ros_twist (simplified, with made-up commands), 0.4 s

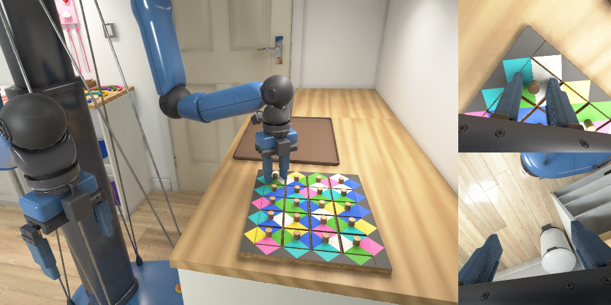R 258 -239 84, 0 0 -100, 0 100 0, 94. L 435 200 29, 0 1 -100, 69 72 0, 33. Base. Camera 672 -436 430, -46 77 -44, 87 48 -5

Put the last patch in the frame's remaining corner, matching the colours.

right_twist: {linear: {x: 0.000, y: 0.000, z: 0.000}, angular: {x: 0.00, y: 0.00, z: 0.00}}
right_gripper: {position: 0.094}
left_twist: {linear: {x: -0.010, y: 0.020, z: 0.064}, angular: {x: 0.00, y: 0.00, z: 0.00}}
left_gripper: {position: 0.033}
cmd_vel: {linear: {x: 0.000, y: 0.000}, angular: {z: 0.000}}
